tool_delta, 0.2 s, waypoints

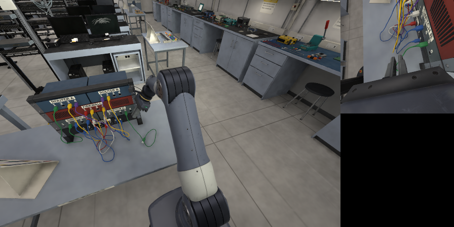R -211 551 539, -56 79 -26, -43 0 90, 9. Base. Head -20 45. Camera 753, 0 71 71, 100 0 0

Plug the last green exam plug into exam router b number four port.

R475493515511504486501 B500500500
